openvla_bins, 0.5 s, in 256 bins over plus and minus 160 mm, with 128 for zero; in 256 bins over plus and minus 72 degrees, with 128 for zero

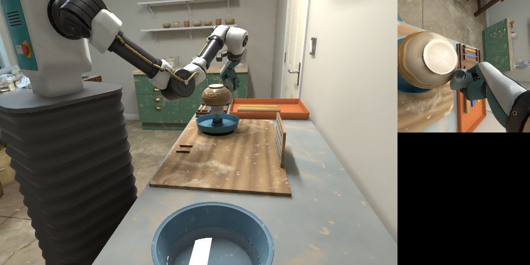R 158 -198 1111, 42 82 38, -58 -8 81, 0, tips 16 46 121, 22 58 125, 4 56 125, -13 51 122, -28 54 109. Base. Camera 412, -5 -93 -36

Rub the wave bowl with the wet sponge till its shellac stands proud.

128 128 115 131 136 127 0 128 128 128 128 128 128 128 128 128 128 128 128 128 128 128 128 128 128
